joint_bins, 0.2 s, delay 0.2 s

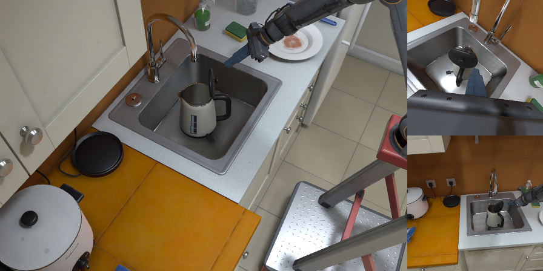R joints 18 29 112 -101 -29 -123, 686 -87 1051, 60 30 -74, 54 -84 10, 0. Torso joints 732. Camera 279 930 2189, 25 -50 -83, -89 -46 1

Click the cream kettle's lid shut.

118 134 122 138 132 133 0 128
